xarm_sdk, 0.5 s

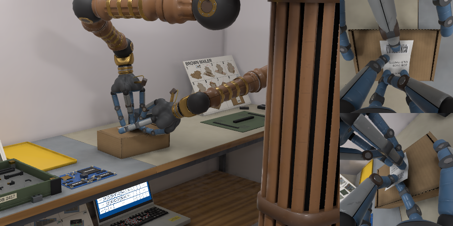R 670 148 909, 83 37 -42, -38 -17 -91, 0, tips 0 -8 178, 115 0 178, 0 7 178, -115 0 177. L 729 162 920, -17 -3 -99, -81 57 12, 0, tips 0 -28 160, 32 -5 189, -1 -35 190, -32 -4 190. Base. Camera -1044 1094 1412, 82 -52 -23, -53 -85 1
right.set_servo_cartesian([670.2, 148.3, 909.0, -114.8, -0.2, -66.0])
right.set_gripper_position(0)
right.move_thumb(0.0, -7.6, 177.9)
right.move_index(115.1, -0.3, 177.5)
right.move_middle(-0.2, 7.2, 178.0)
right.move_ring(-115.1, -0.1, 177.3)
left.set_servo_cartesian([729.3, 162.2, 920.4, 173.1, -6.9, -124.3])
left.set_gripper_position(0)
left.move_thumb(0.0, -27.8, 159.6)
left.move_index(31.7, -5.3, 189.4)
left.move_middle(-1.0, -35.5, 189.8)
left.move_ring(-32.2, -3.9, 190.0)
base.move(0.0, 0.0, 0.0)

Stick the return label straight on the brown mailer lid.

right.set_servo_cartesian([670.0, 148.7, 909.2, -114.8, -0.2, -66.0])
right.move_thumb(0.0, 0.5, 172.7)
right.move_middle(-0.3, -6.1, 169.2)
right.move_ring(-115.0, -0.1, 177.4)
left.set_servo_cartesian([727.7, 163.2, 906.7, 173.6, -6.4, -124.4])
left.move_thumb(0.0, -28.7, 158.7)
left.move_index(32.5, -5.9, 190.0)
left.move_middle(-1.2, -31.3, 189.5)
left.move_ring(-33.9, -3.6, 189.7)
base.move(-0.1, 0.0, 0.0)
